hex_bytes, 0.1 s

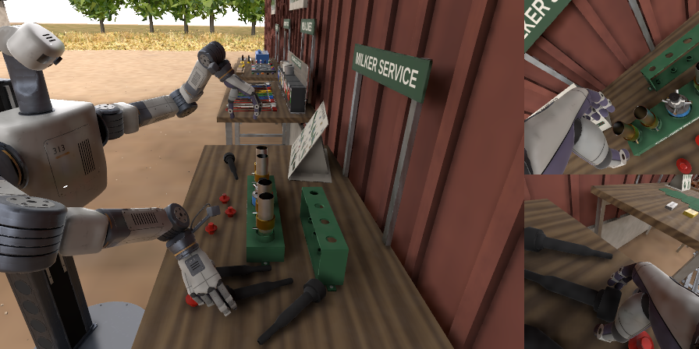R -84 607 590, 36 92 17, 43 0 -90, 66, tips 15 6 125, 24 87 126, 6 87 126, -10 40 66, -22 39 59. L -59 304 1121, 0 100 0, -100 0 2, 64, tips 15 -7 124, 21 -87 125, 4 -86 125, -13 -87 122, -28 -88 109. Base. Camera 641, 1 43 90, 100 -1 0

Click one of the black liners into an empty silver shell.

8008008008008008005378008198008007EC8008007DF800800800800800800800800800800800800800541800800800800800800800800800800800800800800800800800800
